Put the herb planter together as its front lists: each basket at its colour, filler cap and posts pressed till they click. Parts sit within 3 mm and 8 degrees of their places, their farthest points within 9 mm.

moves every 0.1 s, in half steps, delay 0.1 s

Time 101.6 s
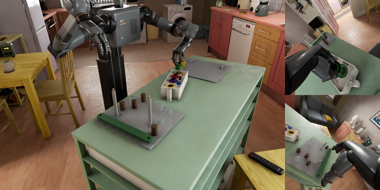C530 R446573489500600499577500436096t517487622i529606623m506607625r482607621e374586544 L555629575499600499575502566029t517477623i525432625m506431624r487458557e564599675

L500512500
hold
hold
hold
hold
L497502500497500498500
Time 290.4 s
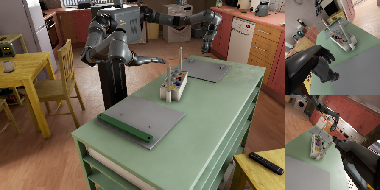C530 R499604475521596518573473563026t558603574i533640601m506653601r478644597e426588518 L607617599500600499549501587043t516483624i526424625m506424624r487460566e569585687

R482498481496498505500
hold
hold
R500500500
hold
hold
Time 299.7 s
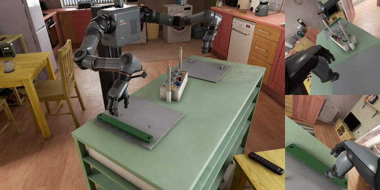C530 R469636445499600500438499421056t517511623i527583625m506583625r487540566e415598524 L607617599500600499549501587043t516483624i526424625m506424624r487460566e569585687

R502518501
hold
hold
R500528500
R498552499
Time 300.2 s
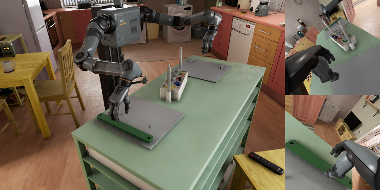C530 R469641446499600500438499421056t517511623i527583625m506583625r487540566e415600525 L607617599500600499549501587043t516483624i526424625m506424624r487460566e569585687

R500548500
R500528500
R499512502
hold
R502500501
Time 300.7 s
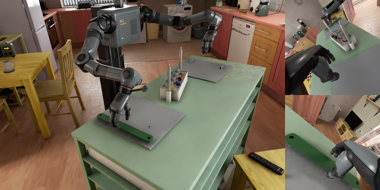C530 R469648446499600500438499421056t517511623i527583625m506583625r487540566e416602526 L607617599500600499549501587043t516483624i526424625m506424624r487460566e569585687

hold
hold
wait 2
R500504500
R498512499t500503500i500497500m500497500
R498520499t500504500i500498500m500498500
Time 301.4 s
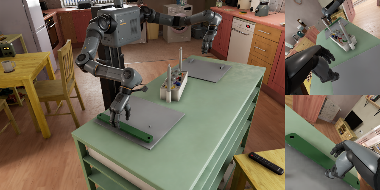C530 R469650445499600500438499421053t517512623i527581625m506582625r487540566e416603526 L607617599500600499549501587043t516483624i526424625m506424624r487460566e569585687

R500524500t501512500i500494500m500494499r500500498e502502501
R500522500t500502500i500499500m500499500r500500501
R500514500t500510499i500494499m500494499r500500499
Rt499496500i500501500m500500501r500500501
R500502500i500501500
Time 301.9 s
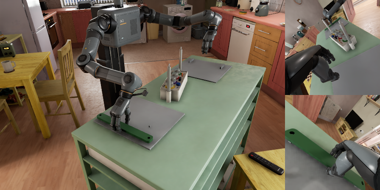C530 R469654445499600500438499421040t517520623i526576624m506577624r487540566e417603527 L607617599500600499549501587043t516483624i526424625m506424624r487460566e569585687

Rt500500501i500498500m500498500
Rt500504500i500495500m500494499
hold
Rt500505500i500496500m500495500
Rt500499500i500496500m500501500
Rt501504500i500499500m500499500
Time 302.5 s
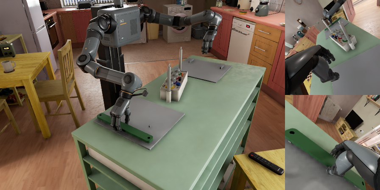C530 R469655445499600500438499421036t517521624i526573625m506573624r487540566e417603527 L607617599500600499549501587043t516483624i526424625m506424624r487460566e569585687

Rt501515497i500495499m500494498r500500498
Rt502525494i499490498m500489497r500500497
Rt502525493i499488497m500488496
Rt502526493i499486497m500486496r500500497
Rr500500497
Rt503525493
Rr500500497
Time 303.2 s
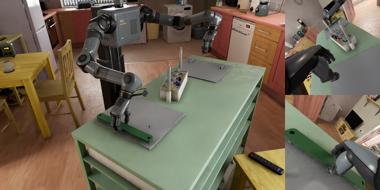C530 R469655445499600499438499421034t516522623i526572624m506572624r487540562e417603527 L607617599500600499549501587043t516483624i526424625m506424624r487460566e569585687

R500498500
R500490500
R500478500r500501498
R500460500
R500442500
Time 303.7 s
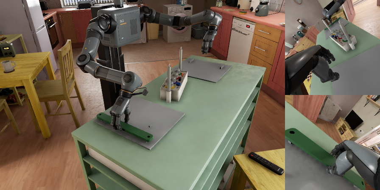C530 R469652445499600500438499421034t516522624i526572624m506572624r487541558e416602526 L607617599500600499549501587043t516483624i526424625m506424624r487460566e569585687

R500420500r500501499
R500404500e492468484
R500396500e494464481
R499394502499498502500e499464482
R505394506499496502500e502466484
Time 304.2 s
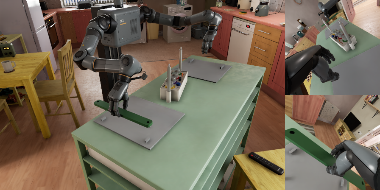C530 R469628445499600499439499421034t516522624i526572624m506572624r487542557e415594522 L607617599500600499549501587043t516483624i526424625m506424624r487460566e569585687

R512396514500492500500e505466484
R521400526502486501500
R527406538502480501500
R537420550500474500500
R546432559500468500500e494472491
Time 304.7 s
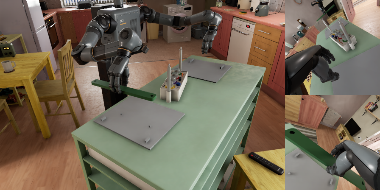C530 R474601452499600499449499414034t516522624i526572624m506572624r487542557e416587519 L607617599500600499549501587043t516483624i526424625m506424624r487460566e569585687

R549452564502466501500e480454490
R551468568502464501500e474442491
R552482571501464498500e475440494
R553492570501464498500e478442496
R551498568503464500500e487458498
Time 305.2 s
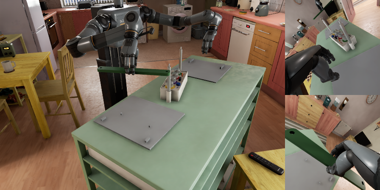C530 R489591470499600498480498402034t516522624i526572624m506572624r487542557e410573517 L607617599500600499549501587043t516483624i526424625m506424624r487460566e569585687

R553500570503464500500e502484497
R553502570501462498500
R554500568501462498500
R552500567501464498500
R551500568501464498500
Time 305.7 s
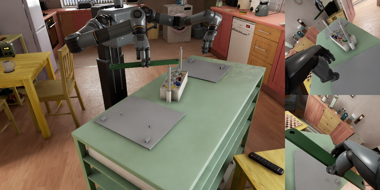C530 R503591489499600498515499401034t516522624i526572624m506572624r487542557e413573516 L607617599500600499549501587043t516483624i526424625m506424624r487460566e569585687

R553500570501464498500
R551498568500464500500
R551498568502464501500
R551498568503464500500
R551500568501464498500
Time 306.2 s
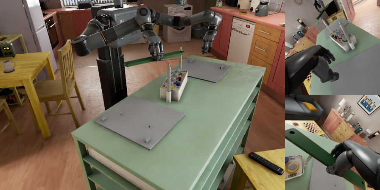C530 R518591508499600499548500412034t516522624i526572624m506572624r487542557e423576515 L607617599500600499549501587043t516483624i526424625m506424624r487460566e569585687

R551500568500464500500e540504497
R551498568500464500500
R551500568501464498500
R552502567501464498500
R551504566500464500500
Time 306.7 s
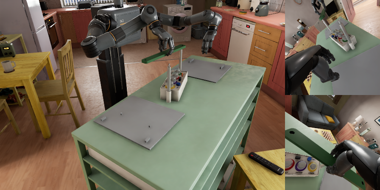C530 R534592528499600499577500436034t516522624i526572624m506572624r487542557e436578515 L607617599500600499549501587043t516483624i526424625m506424624r487460566e569585687

R548506566500464500500
R546510562501466498500
R540514553501472498500
R530518543500478500500
R518518526500486500500
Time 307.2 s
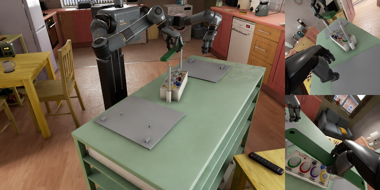C530 R545595542499600498591500459034t516522624i526572624m506572624r487542557e447581517 L607617599500600499549501587043t516483624i526424625m506424624r487460566e569585687

R509516512501492498500
R502510504
hold
hold
hold
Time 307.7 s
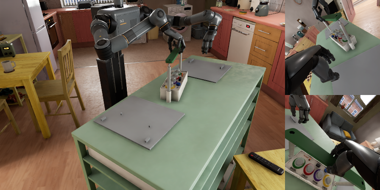C530 R547598545499600499593500464034t516522624i526572624m506572624r487542557e448583517 L607617599500600499549501587043t516483624i526424625m506424624r487460566e569585687

hold
R500504500
R498510499498502499500
R497510500
R499508502
R500508500
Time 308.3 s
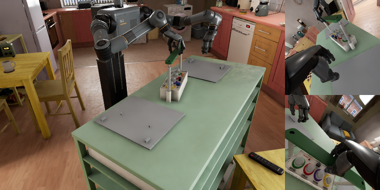C530 R547600545500600498593499463034t516522624i526572624m506572624r487542557e447584518 L607617599500600499549501587043t516483624i526424625m506424624r487460566e569585687

R500508500
R500506500
R499504502
R499502502
hold
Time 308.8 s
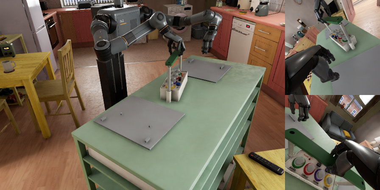C530 R547602545500600498593499463034t517522623i526572624m506572624r486543557e446584518 L607617599500600499549501587043t516483624i526424625m506424624r487460566e569585687

hold
Rt504526492r500501499
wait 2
R500502500
R500506500
R500510500
R500512500
R500514500
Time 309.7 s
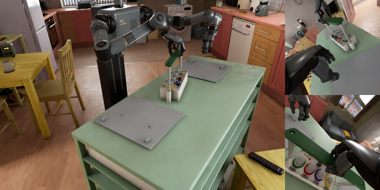C530 R547604545500600498593499463034t517522623i526572625m506572624r486543556e446585518 L607617599500600499549501587043t516483624i526424625m506424624r487460566e569585687

R499514502
R499514502
R500516500
hold
hold
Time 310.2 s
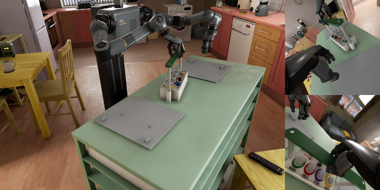C530 R547605545501600497593498463034t517522623i526572624m506572624r486543556e446586518 L607616599500600499549501587043t516483624i526424625m506424624r487460566e569585687

hold
R500512500t502513498i500493499m500493499
R500508500t500501500i500500501m500499500
R500504500t500499500i500501500m500501500
R500502500t500499500i500502500m500502500
Rt500499500m500502500
Rt500498500i500503500m500503500
Rt500494500i500504500m500504500r500498504
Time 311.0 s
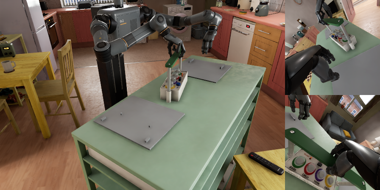C530 R547605545500600498593499463039t516519623i526575625m506575625r486543556e446586518 L607617599500600499549501587043t516483624i526424625m506424624r487460566e569585687

Rr500497506
Rt500497500r500498507
R499496502r500499506
R499484502r500500504
R501472498r500500503e508480496
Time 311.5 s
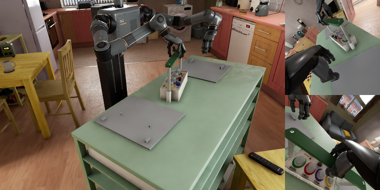C530 R547604545500600498593499463047t516514623i526578625m506578625r487540564e446585518 L607617599500600499549501587043t516483624i526424625m506424624r487460566e569585687

R510470493
R522476487
R534488481
R538498479
R525508486
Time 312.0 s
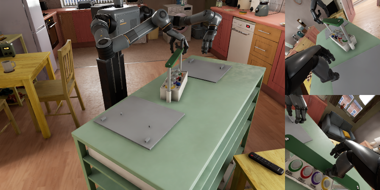C530 R553598542500600498593500463047t516514623i526578625m506578625r487540567e452582518 L607617599500600499549501587043t516483624i526424625m506424624r487460566e569585687

R509514494501500498500
R500516497
R498518499
R498524499
R500532500
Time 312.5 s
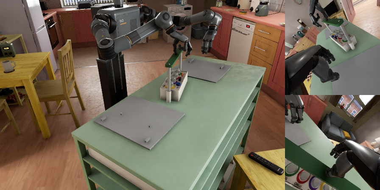C530 R555601540501600499593499463047t516515623i526578625m506578625r487540567e452583519 L607616599500600499549501587043t516483624i526424625m506424624r487460566e569585687

R501540498
R500546497t502499501
hold
R501546496t503499502
Rt503498502
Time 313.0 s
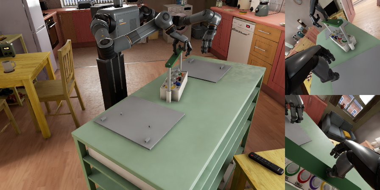C530 R555601541500600499593500463046t515516622i526578625m506578625r487540567e452583519 L606616599500600499549501587043t516483624i526424625m506424624r487460566e569585687

hold
Rt503498502
hold
R500544497t504498502
R500536497
R500526497t504497501
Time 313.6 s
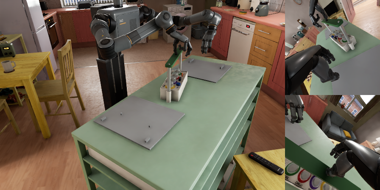C530 R555600541499600499593501464046t516516624i526578625m506578625r487540567e453583519 L607616599500600499549501587043t516483624i526424625m506424624r487460566e569585687

R500512497
R501500498
R500488500t503497500
R499480502t501498500
Rt498501499
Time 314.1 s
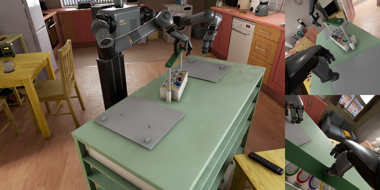C530 R555598540500600499593500463049t520513625i526578625m506578625r487540567e453582518 L607617599500600499549501587043t516483624i526424625m506424624r487460566e569585687

R499496502
Rt498502499
hold
Rt499500500
hold
R497498500
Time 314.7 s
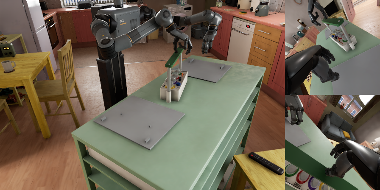C530 R555598540500600499593499463047t517515624i526578625m506578625r487540567e453582518 L607616599500600499549501587043t516483624i526424625m506424624r487460566e569585687

R498492499
R498484499t500497500i500503500m500503500
R490470500t500492500i501509500m500509500
R477462500t500491500i501510500m500510500
R457460500t500493500
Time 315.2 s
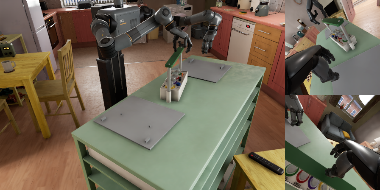C530 R554593540500600499593499463058t517510624i527584625m506584625r487540567e452579518 L607617599500600499549501587043t516483624i526424625m506424624r487460566e569585687

R443462500
R443468500e460482487
R453476500
R470484500
R484492501500500503500
